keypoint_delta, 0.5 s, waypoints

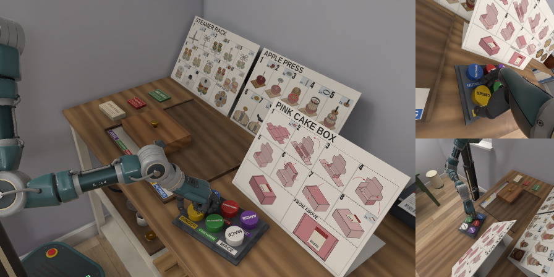R -25 766 694, 0 100 2, 99 0 15, 59, tips 15 10 124, 24 83 125, 6 84 126, -10 41 62, -22 40 55. Base. Camera 812, 1 60 80, 100 -1 0

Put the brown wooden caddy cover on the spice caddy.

R491478522495499498504499500t500499500i500500500m500500500r500500503l500500503 B500500500
